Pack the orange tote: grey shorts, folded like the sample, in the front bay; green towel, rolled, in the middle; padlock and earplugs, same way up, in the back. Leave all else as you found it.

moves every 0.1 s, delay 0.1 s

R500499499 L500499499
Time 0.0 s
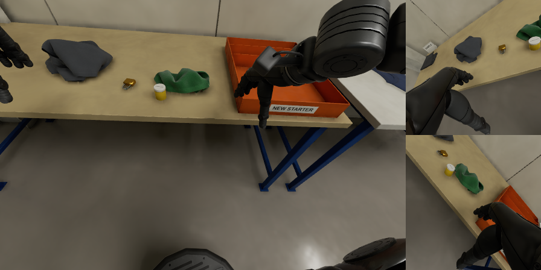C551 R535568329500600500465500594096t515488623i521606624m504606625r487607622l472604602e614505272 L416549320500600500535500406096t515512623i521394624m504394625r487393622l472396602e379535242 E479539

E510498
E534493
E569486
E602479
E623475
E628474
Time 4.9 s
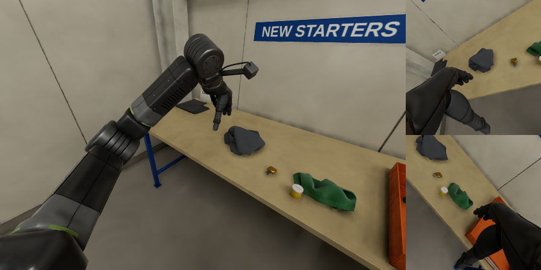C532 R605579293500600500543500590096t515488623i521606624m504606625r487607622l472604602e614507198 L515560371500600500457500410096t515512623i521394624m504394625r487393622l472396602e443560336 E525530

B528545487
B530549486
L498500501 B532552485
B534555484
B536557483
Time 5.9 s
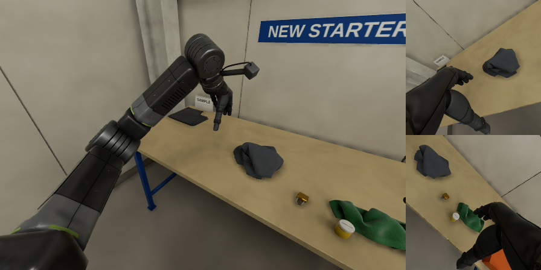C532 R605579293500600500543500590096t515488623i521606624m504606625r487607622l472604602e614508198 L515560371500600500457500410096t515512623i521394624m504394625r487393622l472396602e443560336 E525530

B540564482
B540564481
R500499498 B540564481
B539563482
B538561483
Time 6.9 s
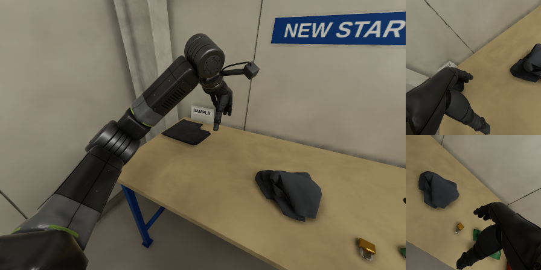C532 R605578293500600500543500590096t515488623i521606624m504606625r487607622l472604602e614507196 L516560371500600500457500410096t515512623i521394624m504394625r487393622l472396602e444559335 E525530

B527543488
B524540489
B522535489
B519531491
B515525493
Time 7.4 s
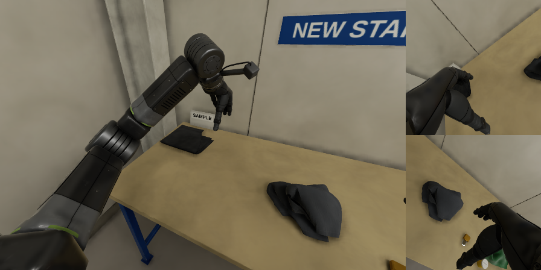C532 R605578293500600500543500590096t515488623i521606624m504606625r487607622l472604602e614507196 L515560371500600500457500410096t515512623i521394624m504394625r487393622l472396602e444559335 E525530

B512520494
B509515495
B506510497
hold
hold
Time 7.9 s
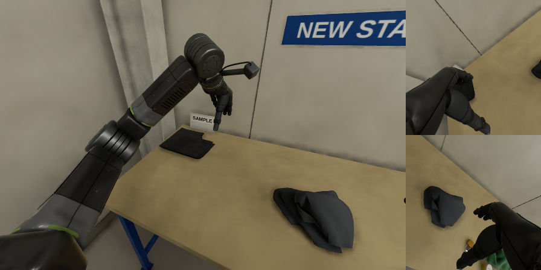C532 R605578292500600500543500590096t515488623i521606624m504606625r487607622l472604602e614508196 L515560371500600500457500410096t515512623i521394624m504394625r487393622l472396602e444559335 E525530

hold
hold
hold
hold
hold
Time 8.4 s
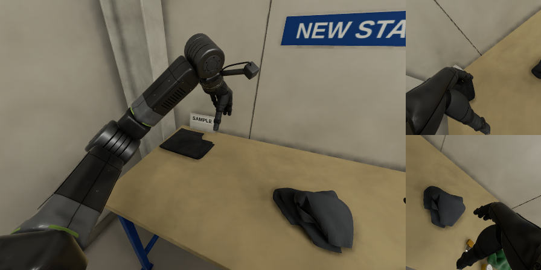C532 R605579293500600500543500590096t515488623i521606624m504606625r487607622l472604602e614508197 L515560371500600500457500410096t515512623i521394624m504394625r487393622l472396602e443560336 E525530

hold
hold
hold
E486511
E459531
E426554
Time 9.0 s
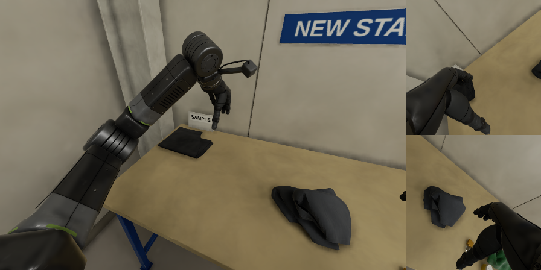C533 R603578296500600500540500591096t515488623i521606624m504606625r487607622l472604602e615507200 L512560371500600500460500409096t515512623i521394624m504394625r487393622l472396602e441559334 E523531

E403571
E400573
E420559
E452536
hold
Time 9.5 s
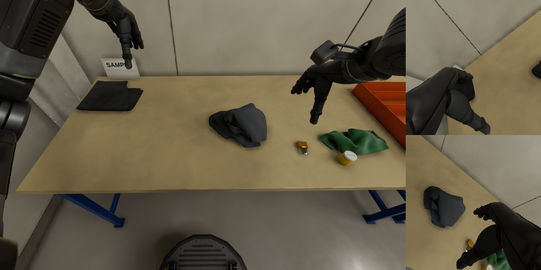C552 R564571337500600500497500600096t515488623i521606624m504606625r487607622l472604602e615500256 L448553366500600500503500400096t515512623i521394624m504394625r487393622l472396602e400552302 E498550

hold
hold
hold
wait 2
R499504504t500504501i500496501m500496500r500496500l500497502
R499510511t500510501i500490501m500490500r500490500l500493504
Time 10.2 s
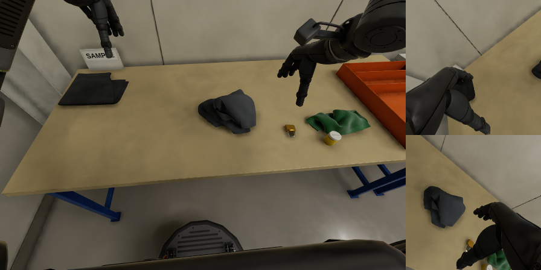C554 R559571341500600500492500600096t515488623i521606624m504606625r487607622l472604602e614500262 L442552364500600500508500400096t515512623i521394624m504394625r487393622l472396602e397552297 E495552

R499518518t500511501i500488501m500488500r500488500l500491504
R499524523t500512500i500488500m500488500r500488500l501491504
R499529526t500512500i500489500m500488500r500488500l501492503
R499532528t500504500i500498500m500499500r500494500e494516532
R500534526501499500500t501517500i500492500m500495500r500494500l500494502e498524532
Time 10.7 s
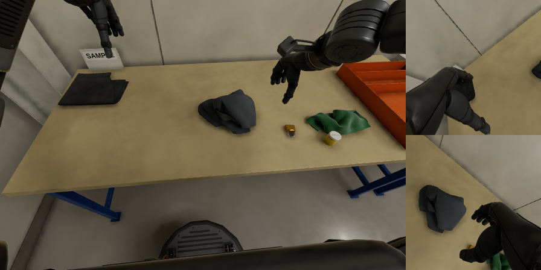C554 R558582352500600499492501600068t515505624i521588626m504589625r488589622l473592608e610501273 L442552364500600500508500400096t515512623i521394624m504394625r487393622l472396602e397552297 E495552

R501537524t500503500i500497500m500496500l500496501e497524530
R501537522t500510500i500495500m500496500
R500538520t499496500i500500499m500497500
R499539518i500501500
R500540517i500501500
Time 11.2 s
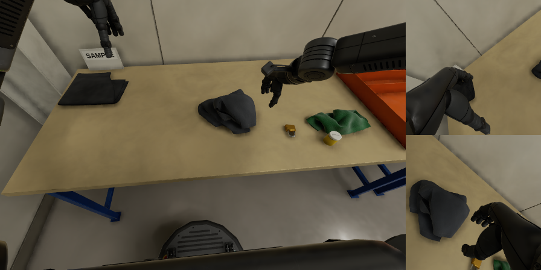C554 R559602364500600500491500600057t515513625i521583625m504585625r488585622l473587609e607511288 L442552363500600500508500400096t515512623i521394624m504394625r487393622l472396602e397551297 E495552

R500538514
R500534511
R500528507
R500520505
R501510502
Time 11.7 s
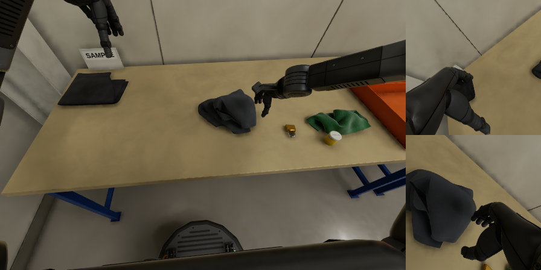C554 R559620370500600500491500600060t515510625i521584625m504584625r488585622l473587609e603523298 L442552363500600500508500400096t515512623i521394624m504394625r487393622l472396602e397551297 E495552

hold
hold
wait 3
R499498499
R499497498
hold
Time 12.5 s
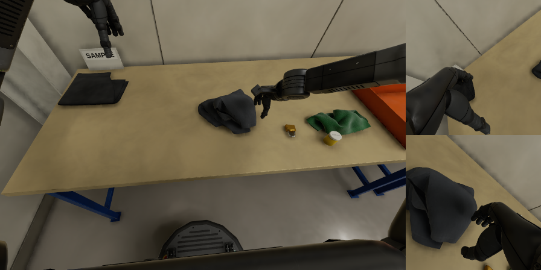C554 R559621371500600500491500600060t515510625i521584625m504584625r488585622l473587609e603525299 L442552363500600500508500400096t515512623i521394624m504394625r487393622l472396602e397551297 E495552

hold
hold
R501499499
R504497499500501500500
R509494500501502500500
R516491500501503500500
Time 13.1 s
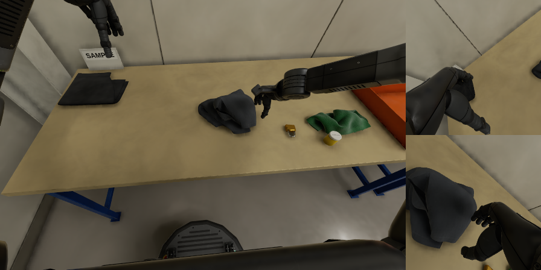C554 R559621370500600500491500600060t515510625i521584625m504584625r488585622l473587609e603524299 L442552363500600500508500400096t515512623i521394624m504394625r487393622l472396602e397551297 E495552

R523488500502503499500
R530484499503504499500
R534482497503506499500e515491481
R539481495503507500500e517492478
R542481493503508500500e520494474
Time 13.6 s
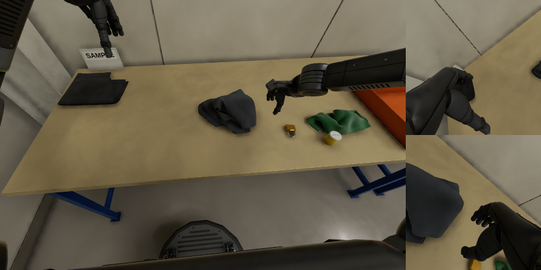C554 R572615370501600504498496600060t515510625i521584625m504584625r488585622l473587609e610522292 L442552363500600500508500400096t515512623i521394624m504394625r487393622l472396602e397551297 E495552

R544482490503508501500e523497469
R544483486503508502500e523498466
R542485483503508503500
R539489481503509504500
R532494479503508506500
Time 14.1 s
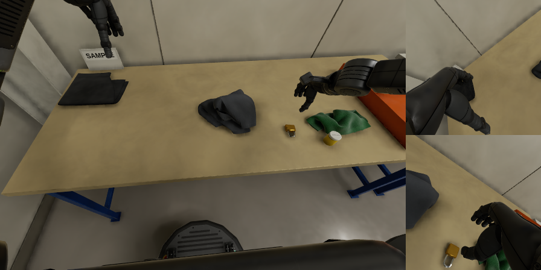C554 R594606365499600509513491599060t515510625i521584625m504584625r488585622l473587609e621521275 L442552364500600500508500400096t515512623i521394624m504394625r487393622l472396602e397552297 E495552

R525498478503507508500
R515503478502505510500
R505507481502504511500
R499509485502503511500e513531474
R498511489501502508500e510536480
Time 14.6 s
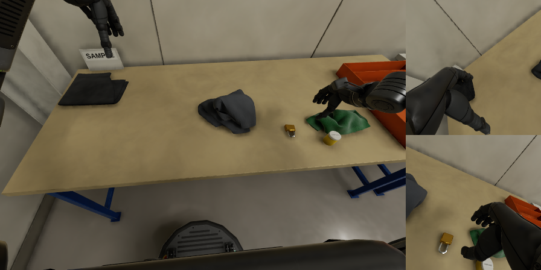C554 R604607356485598515525489596060t515510625i521584625m504584625r488585622l473587609e633534257 L442552364500600500508500400096t515512623i521394624m504394625r487393622l472396602e397552297 E495552

R502515493500503505500e507540484
R504520496498503502500e504544492
R501524500497503500500e500546498
R494526503496501499500e496547507
R483526508496498499500e493546513
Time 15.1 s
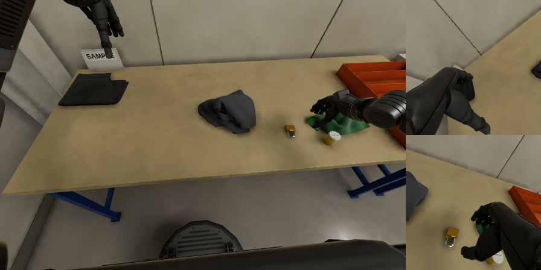C554 R605616353478596515531493595060t515510625i521584625m504584625r488585622l473587609e636554250 L442552364500600500508500400096t515512623i521394624m504394625r487393622l472396602e397552298 E495552

R475522511496496498500e490541518
R466519513496494497500e487537524
R462513515496492497500e484531529
R459509516497491496500e482527531
R458503516498491496500e481521532
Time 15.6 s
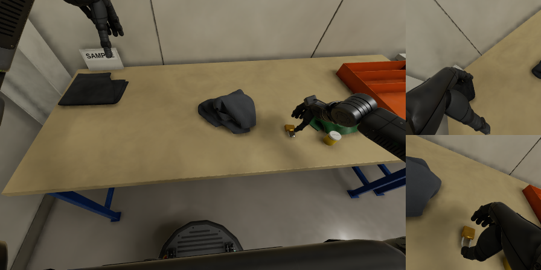C554 R592628358480598506523499597060t515510625i521584625m504584625r488585622l473587609e630574260 L442552364500600500508500400096t515512623i521394624m504394625r487393622l472396602e397552297 E495552

R457499516498490495500e481515533
R458496515499490494500e480511533
R461493514500490494500e480507531
R464491512500491494500e481504528
R468490511500491494500e483501525
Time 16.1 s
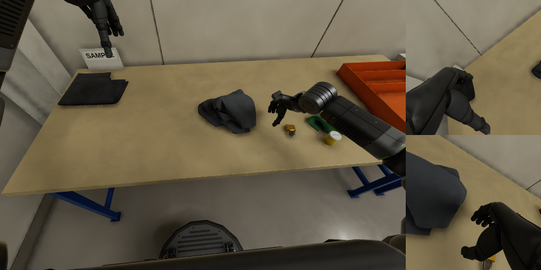C554 R571628366489599500506501600060t515510625i521584625m504584625r488585622l473587609e620582276 L442552364500600500508500400096t515512623i521394624m504394625r487393622l472396602e397551297 E495552

R472490509501493494500e485500522
R477490507501494495500e487498518
R482491505501495496500e490498514
R487493503501496497500
R492496501
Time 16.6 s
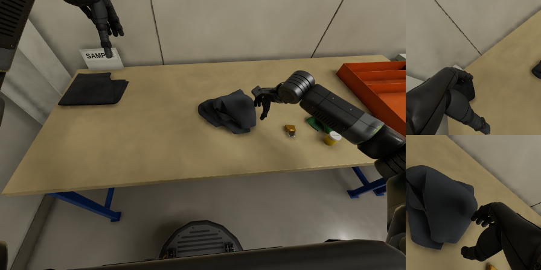C554 R559624371498600500493500600060t515510625i521584625m504584625r488585622l473587609e613582287 L442552364500600500508500400096t515512623i521394624m504394625r487393622l472396602e397552297 E495552

R496497500
hold
hold
R500504500
R499510500
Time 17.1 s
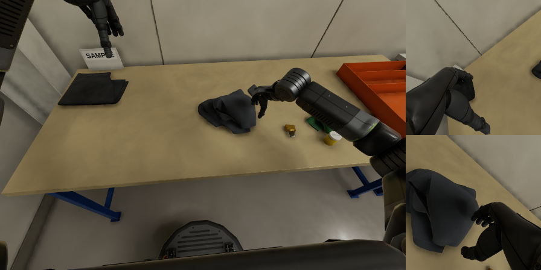C554 R557623372500600500492500600060t515510625i521584625m504584625r488585622l473587609e612582289 L442552363500600500508500400096t515512623i521394624m504394625r487393622l472396602e397551297 E495552

R499518499
R499523499500499499500
R499526500
R499525500
R500521500
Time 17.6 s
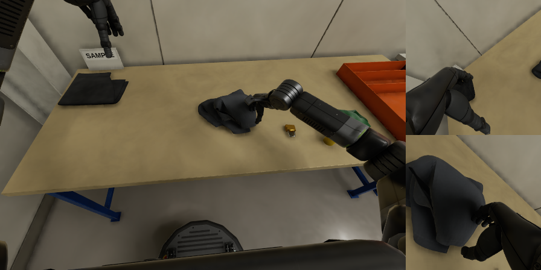C554 R556634372500600500491500600060t515510625i521584625m504584625r488585622l473587609e611585288 L442552363500600500508500400096t515512623i521394624m504394625r487393622l472396602e397551297 E495552

R500515499
R500507499
R499502499
hold
hold
hold
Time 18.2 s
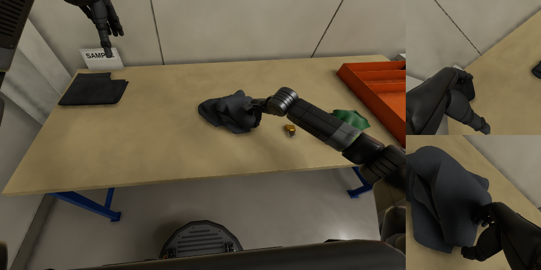C554 R556639373500600500491500600060t515510625i521584625m504584625r488585622l473587609e609588287 L442552364500600500508500400096t515512623i521394624m504394625r487393622l472396602e397551297 E495552

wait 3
R500501499
R500504499
R500505499
R499505499
R500506499
R500507499
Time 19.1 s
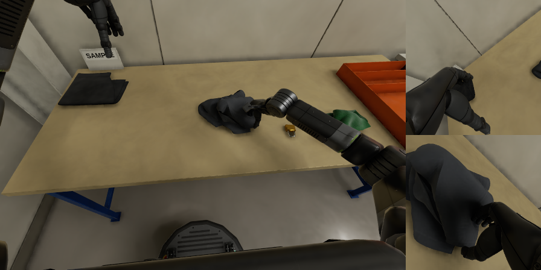C554 R556641373500600500491500600060t515510625i521584625m504584625r488585622l473587609e609589287 L442552364500600500508500400096t515512623i521394624m504394625r487393622l472396602e397551297 E495552

R500499499500500500500i501500500
hold
hold
R499500499499500500500
hold
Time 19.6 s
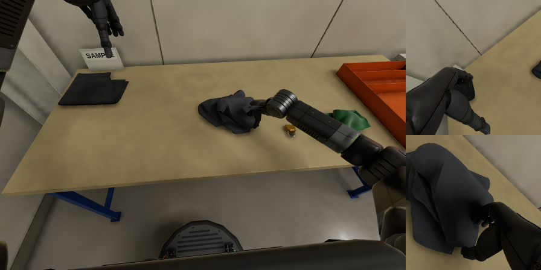C554 R556641373500600501491499600060t515510625i521584625m504584625r488585622l473587609e609589287 L442552364500600500508500400096t515512623i521394624m504394625r487393622l472396602e397552297 E495552

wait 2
Ri500501501
hold
R500500498
R500501498
R500502499
R500502499
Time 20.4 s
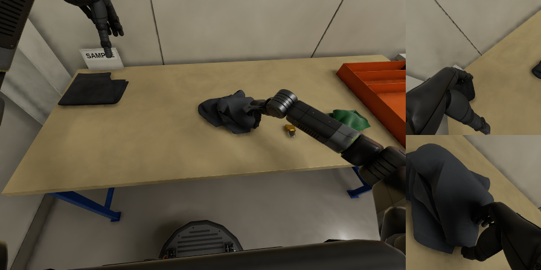C554 R556641373500600501491499600060t515510625i521585626m504584625r488585622l473587609e609589287 L442552364500600500508500400096t515512623i521394624m504394625r487393622l472396602e397551297 E495552

R500502499499500500500
R500502499i501500499
hold
R500503499
hold
R499502498
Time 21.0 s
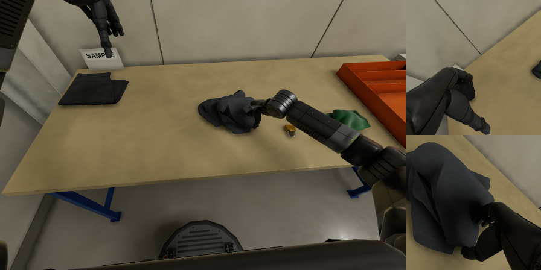C554 R557641373500600501491499600060t515510625i521584625m504584625r488585622l473587609e609589287 L442552364500600500508500400096t515512623i521394624m504394625r487393622l472396602e397551297 E495552

hold
hold
R500503498i500500501
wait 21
R500503498500500499500
R500503498501500500500
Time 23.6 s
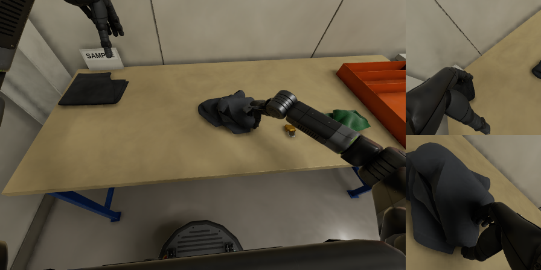C554 R556641373499600501491499600060t515510625i521584625m504584625r488585622l473587609e609589287 L442552364500600500508500400096t515512623i521394624m504394625r487393622l472396602e397551297 E495552

R500503498502500500500
R500503498504500500500
R499504497505500500500
R500503497505500500500
R500503497504500500500
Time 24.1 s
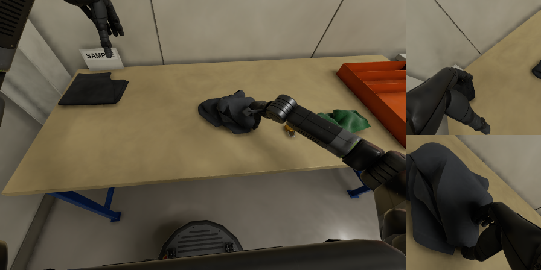C554 R556642373499600508491492599059t515510625i521584625m504584625r488585622l473587609e610591284 L442552364500600500508500400096t515512623i521394624m504394625r487393622l472396602e397551297 E495552

R500502498503500500500i501501500
hold
R500502499
hold
hold
Ri500501500
hold
Rt501500500
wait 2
